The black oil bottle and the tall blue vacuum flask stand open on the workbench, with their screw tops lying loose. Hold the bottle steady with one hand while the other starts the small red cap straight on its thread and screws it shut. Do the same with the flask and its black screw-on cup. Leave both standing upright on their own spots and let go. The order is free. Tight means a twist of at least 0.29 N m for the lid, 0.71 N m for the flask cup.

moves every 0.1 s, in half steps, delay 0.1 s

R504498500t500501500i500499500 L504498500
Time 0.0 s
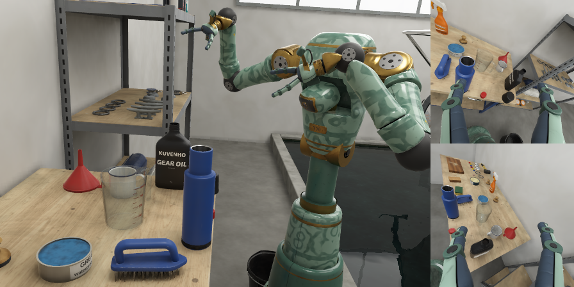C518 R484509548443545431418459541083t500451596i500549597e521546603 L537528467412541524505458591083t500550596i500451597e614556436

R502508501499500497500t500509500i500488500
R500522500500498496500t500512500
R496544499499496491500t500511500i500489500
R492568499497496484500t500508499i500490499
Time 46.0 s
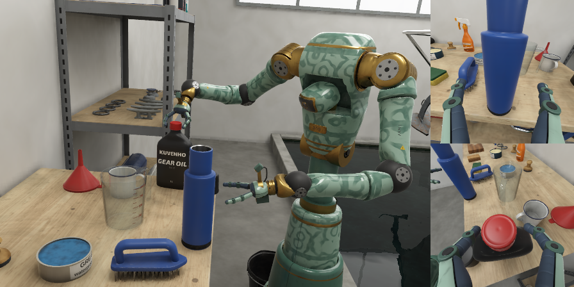C518 R471577536478559422404500528053t500468596i500532597e534559604 L514595453402518496496500600083t500550596i500450597e619581463

R507490511 L494500500
R511484521 L483502500
R522484534502502501500 L468504499
R535492539502506501500t500494500i500506500 L454508498
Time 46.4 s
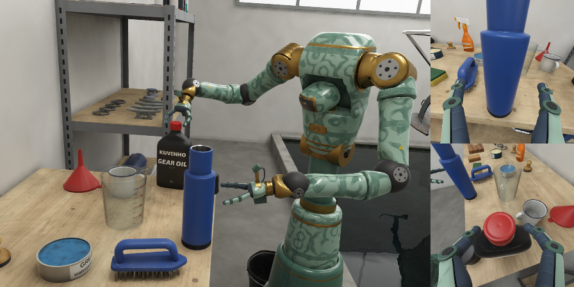C518 R473574540478559422404500528053t500468596i500532597e537558606 L511596453402518496496500600083t500550596i500450597e614581463

R554518533502514501500t500485500i500517500 L446508497
R569548521503520499500t500487501 L444508496
R576566509503522499500t500490501 L452508497
R578576497504524500500t500496500 L460506498
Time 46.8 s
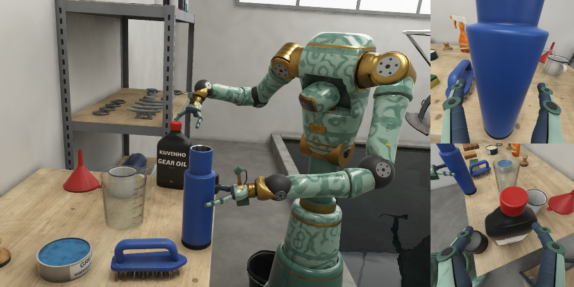C518 R484581546469560426408500538082t500454597i500547597e555563608 L499598452402517496496500600083t500550596i500450597e601577461

R580578487505524498500 L475502499
R577576482503524497500 L487500500t500496500i500505500
R575574481503524499500 Lt500498500
R569568481503522499500 Lt500501500
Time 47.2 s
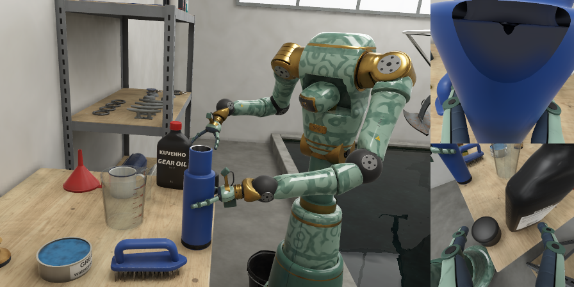C518 R500598543458563434416500554083t500452597i500549596e575569602 L494599452402517496496500600083t500548597i500453597e597574460

R553552483503516499500 L503500499t500502500i500504500
R536534490503510499500 Li500504500
R518518496 L502498501i500504500
Li500504500
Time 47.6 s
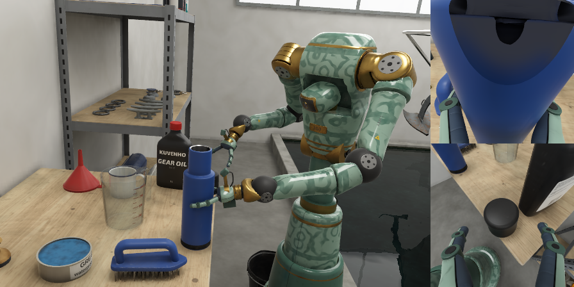C518 R509608540452564440422500563083t500452596i500549596e585571595 L494599452402517496496500600081t500550596i500458597e596574460

Li500504500
Li500504500
Lt500499500i500501500
Lt500483504i500523499
Lt500467503i500543490
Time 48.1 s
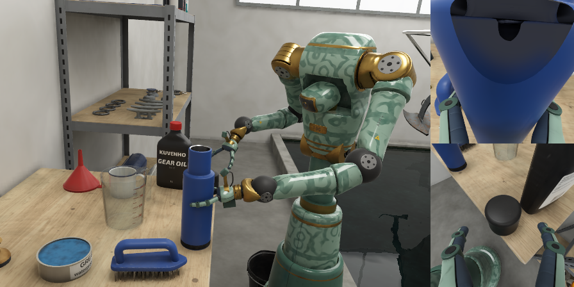C518 R509608540452564440422500563083t500452596i500549596e585571596 L493599452402518496496500600072t500546597i500463597e596574460

Lt500458498i500553477
Li500553476
Lt500464494i500554472
Lt500466494i500553475
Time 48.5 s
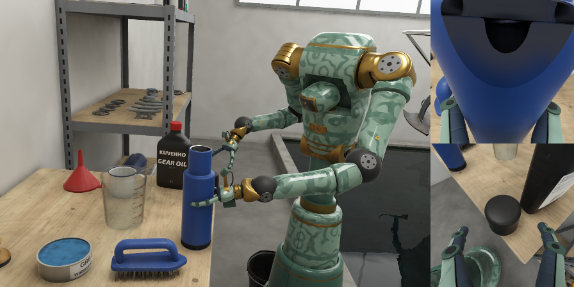C518 R509608540452564440422500563083t500452596i500549596e585571596 L493599452402517496496500600063t500537598i500464597e596574460

Lt500467495
hold
R500500500
R500500500500502500500
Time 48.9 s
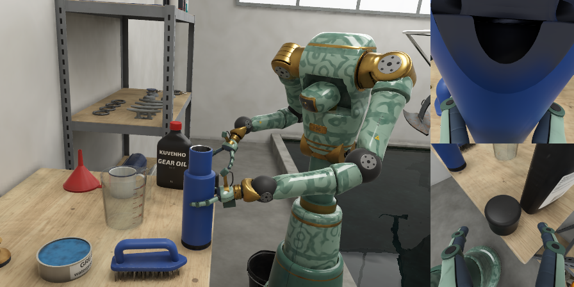C518 R509608540452564440422500563083t500452596i500549596e585571595 L493599452402517496496500600062t500537597i500464597e596574460

Re505504491
hold
hold
R501502498
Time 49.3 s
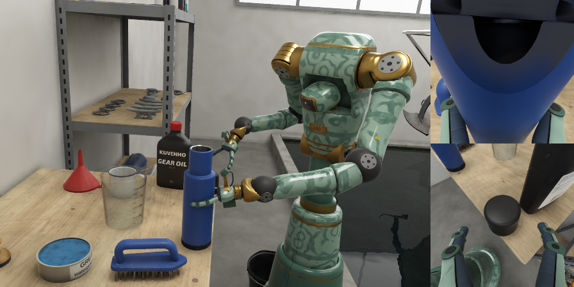C518 R509608540451564441423500563083t500452596i500549596e585571594 L494599452402517496496500600062t500537597i500464597e596574460

R496508494
R492516488
R487522482
R482526479
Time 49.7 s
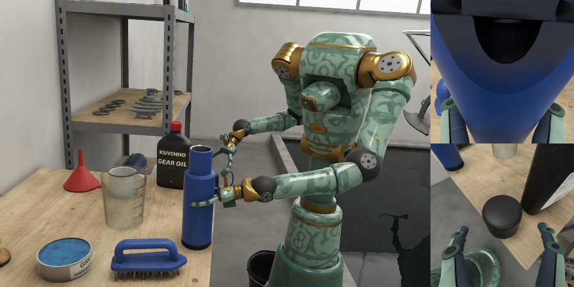C518 R507612538451564441423500563083t500452596i500549596e583574592 L494599452402518496496500600062t500537597i500464597e596574460

R481530476
R483528477
R486524480
R490518486
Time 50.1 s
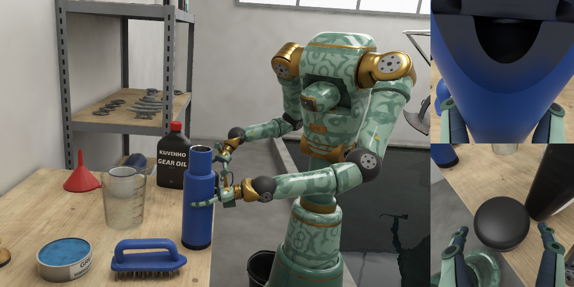C518 R503618533451564441423500563083t500452596i500549596e579578588 L493599452402518496496500600062t500537597i500464597e596574460

R495512492
hold
R501500498
Rt500504500i500494500
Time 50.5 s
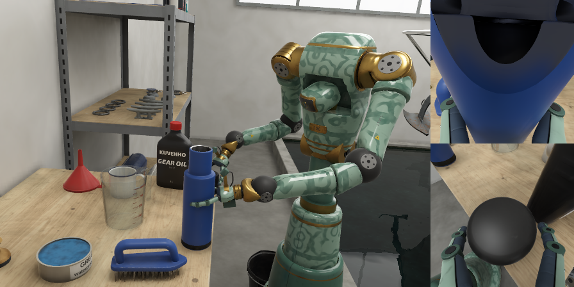C518 R502620531451564441423500563083t500452596i500549596e577579586 L494599452402517496496500600062t500537597i500464597e596574460

R502498501t500505500
Rt500505500i500495500
Rt500504500i500495500
Ri500495500
Rt500503500i500495500
Rt500503500i500498500
Rt500502501i500494501
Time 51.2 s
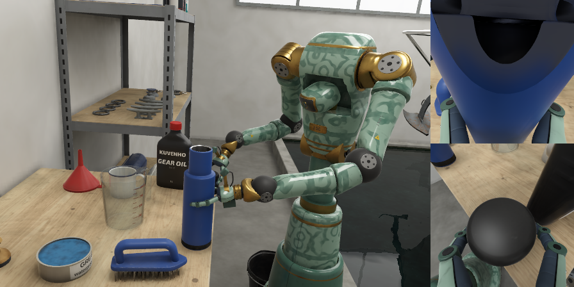C518 R502620532451564441423500563070t500459597i500539597e577579586 L493599452402518496496500600062t500537597i500464597e596574460

Rt500507501i500486501
Rt500513501i500477500
Rt500514501
R502488501t500515501i500477499
R501474496
R499454487
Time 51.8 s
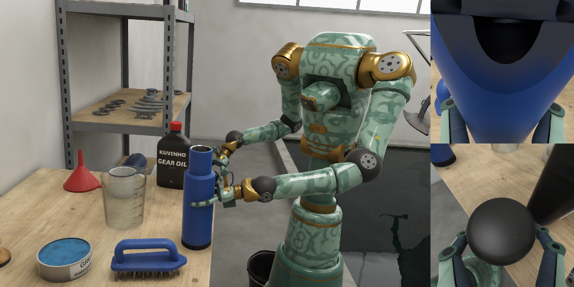C518 R502618531451564441423500563067t500460597i500538597e577579586 L493599452402518496496500600062t500537597i500464597e596574460

R495436473
R493422457500498500500e485522465
R489416445
R487414438
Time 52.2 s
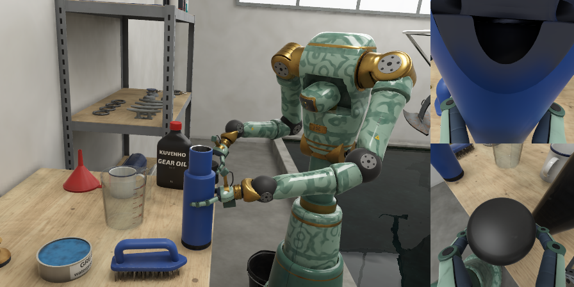C518 R500604524452564441422500563067t500460597i500538597e574583580 L493599452402517496496500600062t500537597i500464597e596575460

R488412436
R488412436
R488414436e428516429
R488414436e423510420
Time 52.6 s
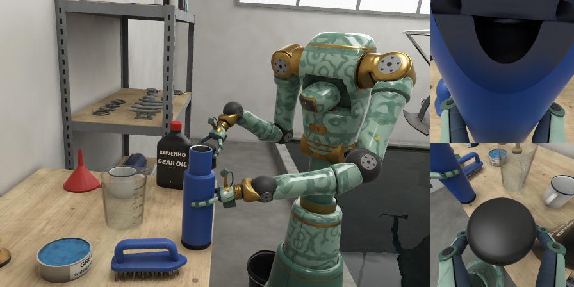C518 R497586511452564441422500563067t500460597i500538597e561588567 L493599452402517496496500600062t500537597i500464597e597575460

R488414436e418500416
R488414436500498500500e410488422
R488414436e400472435
R488414436e398460443
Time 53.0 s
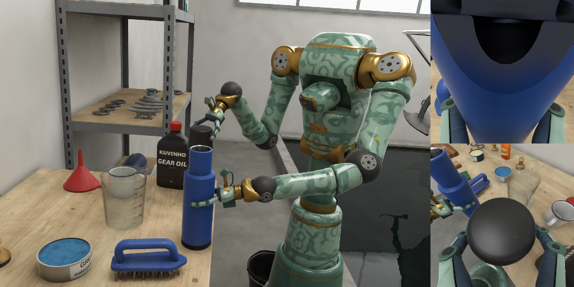C518 R493568497452565440422500562067t500460597i500538597e542585551 L493599452402517496496500600062t500537597i500464597e597575460

R491418433e401450444
R496434426497498501500e413446453
R503452418e427446462
R513476409e446450461
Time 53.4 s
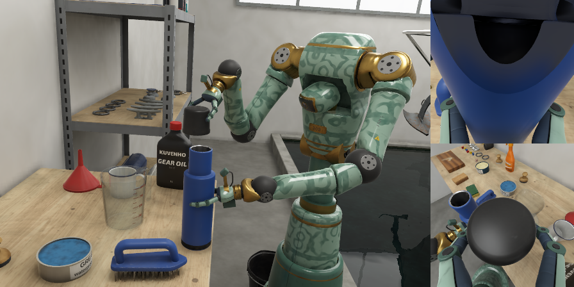C518 R491553481453564440421500562067t500460597i500538597e523575541 L493599452402518496496500600062t500537597i500464597e597575460

R519492403e460452459
R524502402500498500500e467452458
R523504410e476454457
R517502432e486464463
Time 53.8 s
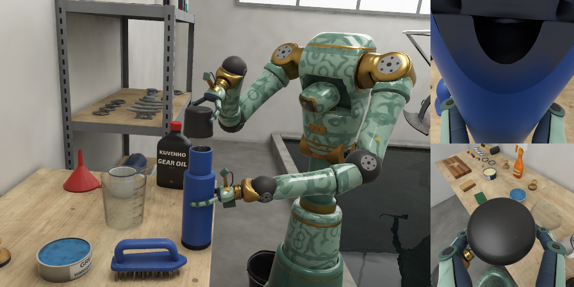C518 R495552461453564440421500561067t500460597i500538597e516565533 L493599452402517496496500600062t500537597i500464597e597575460

R512500455e493476474
R508500479
hold
hold
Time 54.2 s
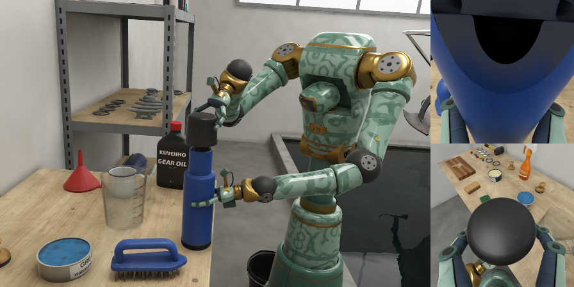C518 R496552452453564440421500561067t500460597i500538597e515562529 L493599452402517496496500600062t500537597i500464597e597575460

hold
hold
R504502501
R504508501e492494505
R502516501e486492514
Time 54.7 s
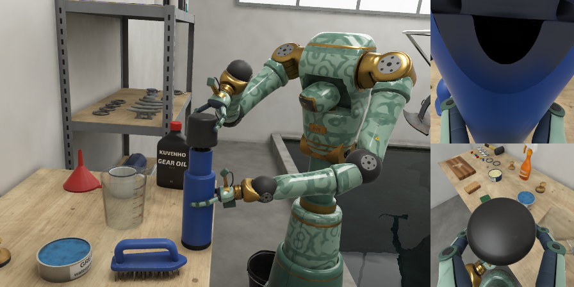C518 R497553452453564439421500561067t500460597i500538597e514562530 L494599451402517496496500600062t500537597i500464597e597575460

R502526501e485492518
R502536501e488496521
R502544501e490500522
R504546501e492502521
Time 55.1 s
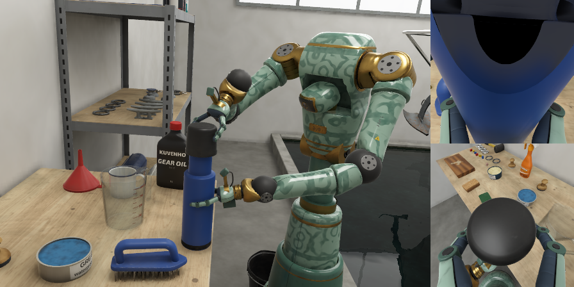C518 R496561452453564439421500561067t500460597i500538597e512561534 L493599452402517496496500600062t500537597i500464597e597575460

R503544503e498506516
R501534503
R502522501500502500500e501502503
R504510500500516500500e481472493
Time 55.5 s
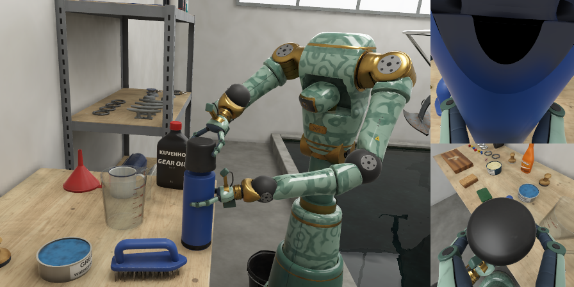C518 R496569452453564440421500562067t500460597i500538597e512562537 L493599452402517496496500600062t500537597i500464597e597575460

R505502498500530500500e467444479
R504498500500538500500e473442469
R504498500500540500500e488454464
R504498500500540500500e498464459
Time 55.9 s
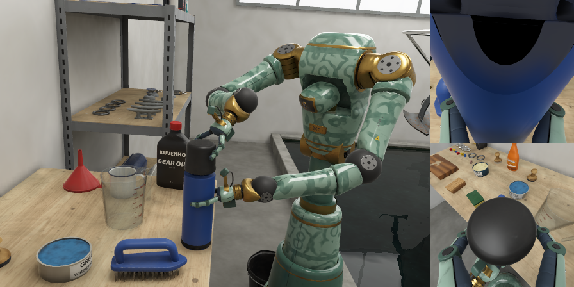C518 R496569452439564453439500579067t500460597i500538597e506551532 L493599452402518496496500600062t500537597i500464597e597575460

R504498500500540500500e507474458
R505498498500540500500e512480455
R505500498498540499500e512476455
R504500500498540499500e512470455
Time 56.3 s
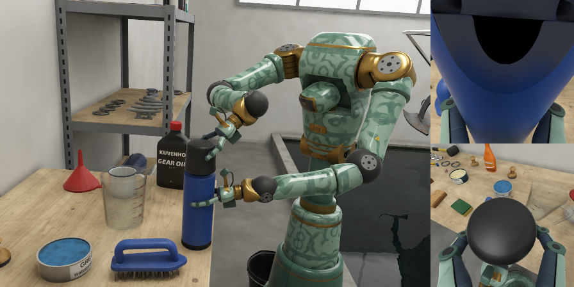C518 R497569452428564473465500594067t500460597i500538597e508546523 L494599452402517496496500600062t500537597i500464597e597575460

R503498499500540500500e516468457
R503498499500540500500e519468456
R503498499500536500500e519472460
R504498500500522500500
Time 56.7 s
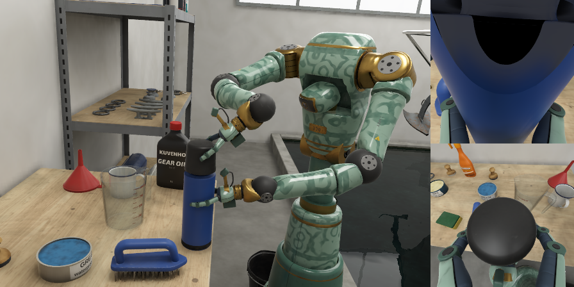C518 R497569452423564494492499600067t500460597i500538597e511539515 L494599451402517496496500600062t500537597i500464597e597575460

hold
R501498503498502499500
hold
Rt500511501i500482500
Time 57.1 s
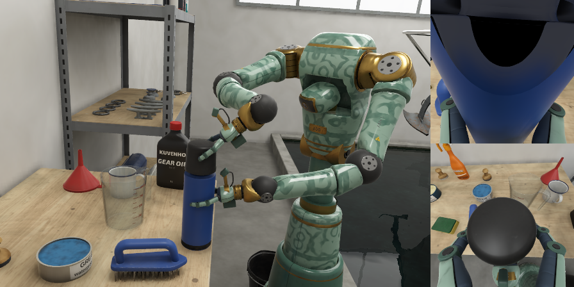C518 R497569452423564497496500600069t500460597i500539597e512539513 L494599452402517496496500600062t500537597i500464597e597575460

Rt500504501i500494501
Rt500499500i500501500
Rt500497500i500503500
Rt500495500i500504500
Rt500493500i500507500
Rt500496500i500505500
hold
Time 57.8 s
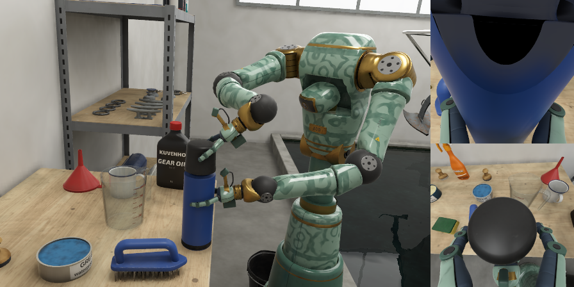C518 R497569452423564497496500600083t500453597i500546597e512539513 L494599451402517496496500600062t500537597i500464597e597575460

R501500503501500498500
R499498502501500485500e494480500 Lt500468496i500554475
R499496502500500470500e489466502
R499496502501500462500e489466502
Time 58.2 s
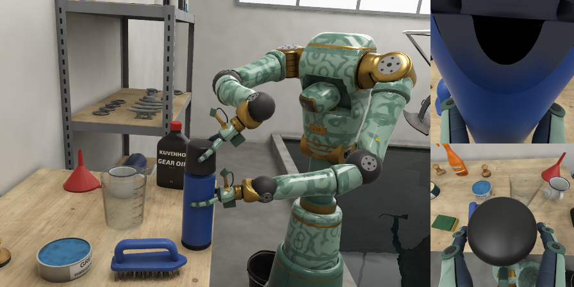C518 R497569452431572497496500600083t500453597i500547597e511535514 L494599451402517496496500600062t500537597i500464597e597575460

R499496502502500460500
R499496502502500460500
R497496501502500460500
R497498501502500460500
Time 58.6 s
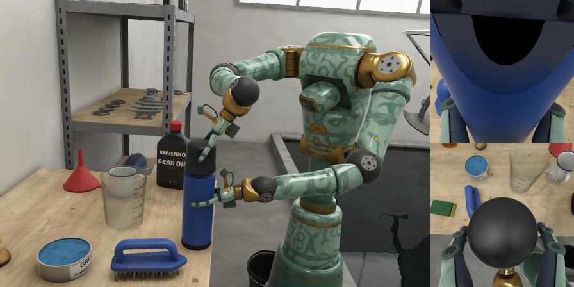C518 R496569451455589499496500600083t500453597i500547597e509533515 L494599451402517496496500600062t500537597i500464597e597575460

R499498502502500460500
R499498502501500462500
R499496502501500462500
R499498504502500460500
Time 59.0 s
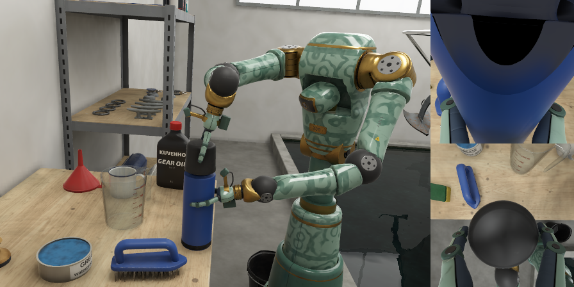C518 R496569451482598500496500600083t500453597i500547597e509532514 L493599451402517496496500600062t500537597i500464597e597575460

R499498504502494465500
R499498502504458478500
R502498501503418493500
R503498503501400498500
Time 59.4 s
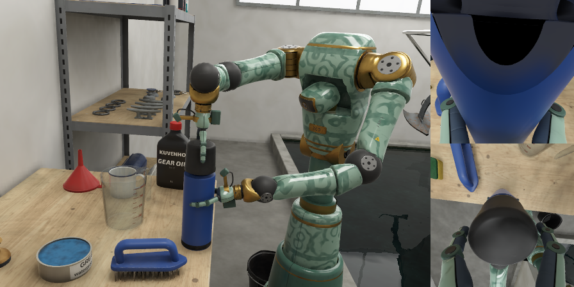C518 R496569451500600501467499594083t500453597i500547597e511531513 L493599451402517496496500600062t500537597i500464597e597575460

R503498503500396500500
R501498503500396500500
R501498503500396500500
R503498503500396500500
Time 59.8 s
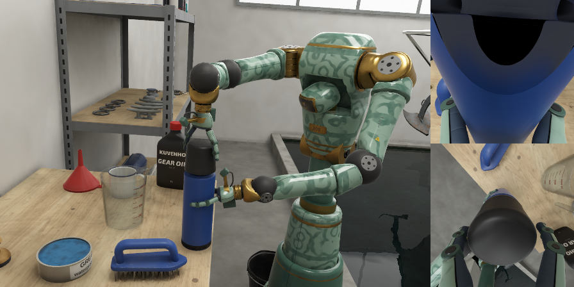C518 R496569451500600501411499545083t500453597i500547597e510530513 L494599451402517496496500600062t500537597i500464597e597575460

R503498503500396500500
R503498503500396500500
R503498503501396498500
R503498503501396498500
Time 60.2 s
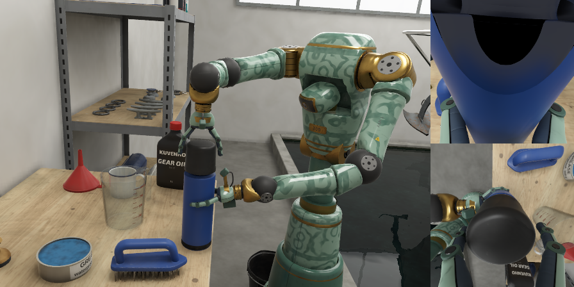C518 R496569451500600501404500471083t500453597i500547597e510528513 L494599451402517496496500600062t500537597i500464597e597575460

R504498501500396500500
R501498503500394500500
R501498503500402500500
R503498503500438500500
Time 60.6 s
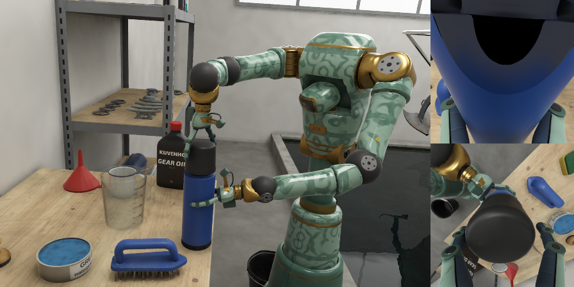C518 R496569451500600501449500414083t500453597i500547597e510527513 L494599451402517496496500600062t500537597i500464597e597575460

hold
R503500503500496500500
Rt500504500i500495500
Rt500505500
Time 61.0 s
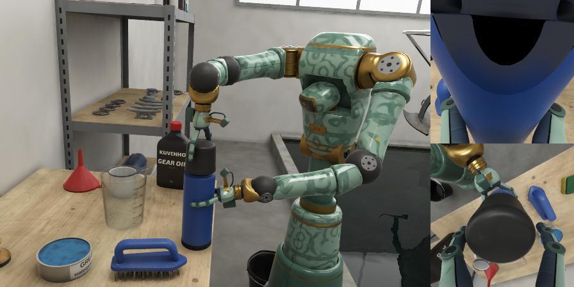C518 R496569451500600501459500409081t500454597i500546597e510527513 L493599451402517496496500600062t500537597i500464597e597575460

Ri500495500
Rt500503500i500495500
Rt500503500i500495500
Ri500495500
Rt500499500i500498500
Rt500515501i500476499
Rt500531498i500456490
Rt500541492i500446478
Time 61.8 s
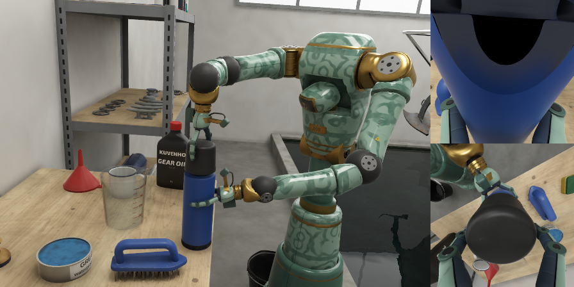C518 R496569451500600501459500409067t500460597i500538597e510527513 L493599451402517496496500600062t500537597i500464597e597575460

R503498503500506500500
R503498503500542500500t500540490i500446475
R501498503500580500500e507510492
R502498501500600500500
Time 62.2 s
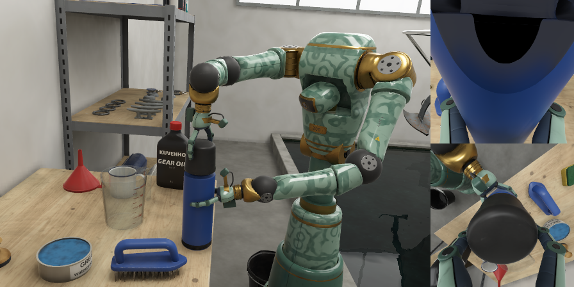C518 R496569451500600501434500425066t500462597i500538597e510528513 L493599452402517496496500600062t500537597i500464597e597575460

R504498501499602502500
R503498503499602502500
R503498503500604500500
R503498503500604500500
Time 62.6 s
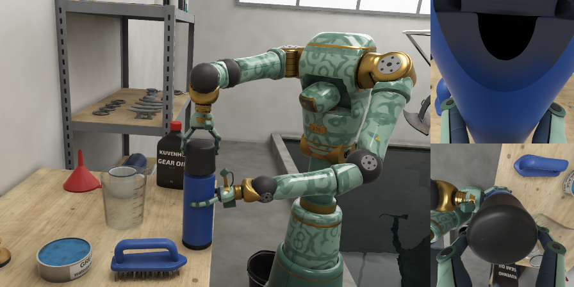C518 R496569451500600501400500490066t500462596i500538597e510529513 L494599451402518496496499600062t500537597i500464597e597575460

R503498503499604502500
R501498503499604502500
R501498503500604500500
R503498503500604500500
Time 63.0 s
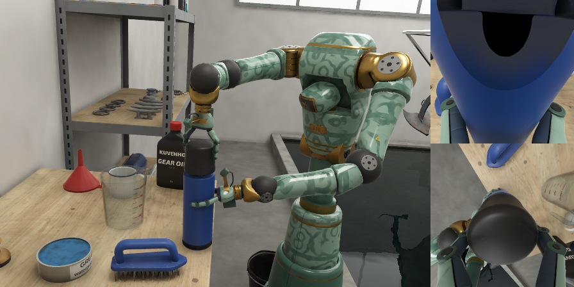C518 R496569451500600501421499561066t500462596i500538597e510530513 L493599451402518496496500600062t500537597i500464597e597575460

R503498503499604502500
R501500503499602502500
R501500503497602501500
R503498503497604501500
